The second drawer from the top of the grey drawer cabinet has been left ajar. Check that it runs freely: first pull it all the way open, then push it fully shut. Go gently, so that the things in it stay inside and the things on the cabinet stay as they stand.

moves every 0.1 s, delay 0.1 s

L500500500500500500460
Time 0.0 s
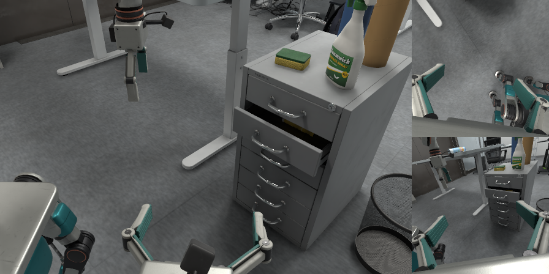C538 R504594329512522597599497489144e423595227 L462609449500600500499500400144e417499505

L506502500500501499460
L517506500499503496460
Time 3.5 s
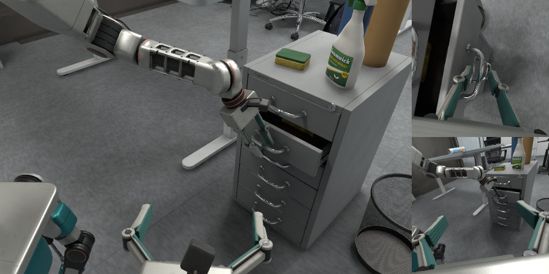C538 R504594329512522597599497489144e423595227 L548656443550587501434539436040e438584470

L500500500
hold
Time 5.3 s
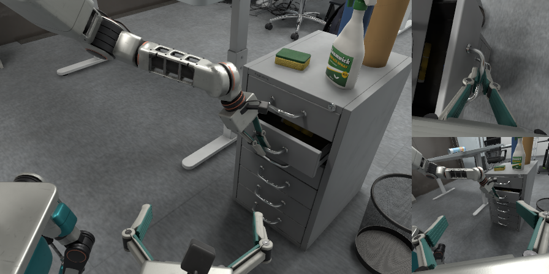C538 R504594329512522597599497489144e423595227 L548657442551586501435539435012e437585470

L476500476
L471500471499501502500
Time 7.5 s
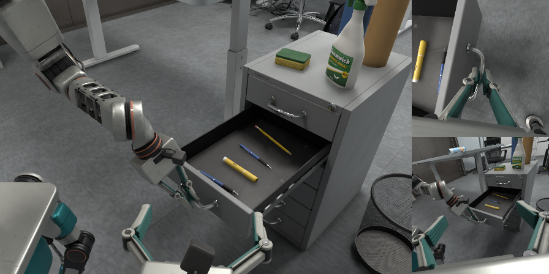C538 R504594329512522597599497489144e423595227 L496657391546589497433532433012e408601455

L493501493
L494501494
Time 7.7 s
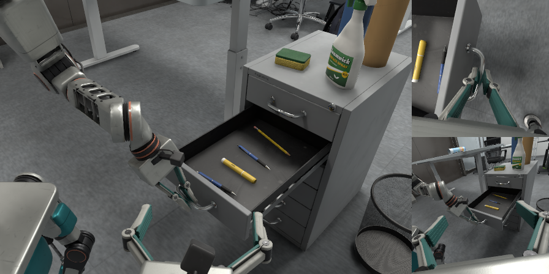C538 R504594329512522597599497489144e423595227 L495657390546589497433532433012e407602454

L495501495
hold
hold
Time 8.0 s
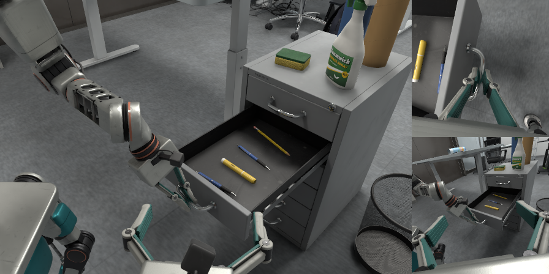C538 R504594329512522597599497489144e423595227 L495657390546589497433532433012e407602453

L497501497
L499501499
L504501504500501500500
L510501510
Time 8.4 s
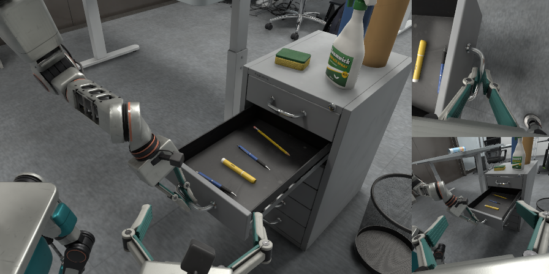C538 R504594329512522597599497489144e423595227 L495657390546589497433532433012e407602453

L518501517502501498500
L526501526504501497500
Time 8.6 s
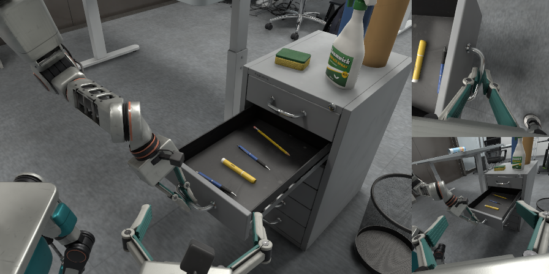C538 R504594329512522597599497489144e423595227 L495657390546589496433532433012e407602454

L532501532505501496500
L537501536506501495500
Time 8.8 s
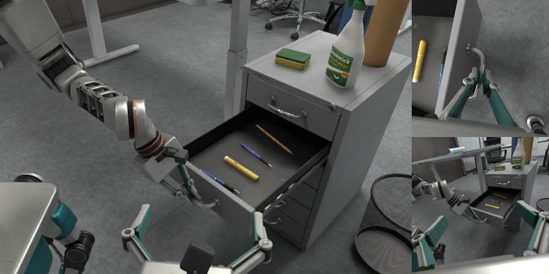C538 R504593329512522597599497489144e423595227 L498657393546589497433533433012e409601456

L540501539506501494500
L542501541506501494500
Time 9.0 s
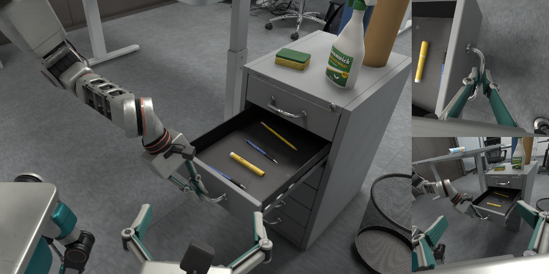C538 R504593329512522597599497489144e423595227 L503657398548588500434536434012e411600458

L542500541506501494500
L542500541506500494500
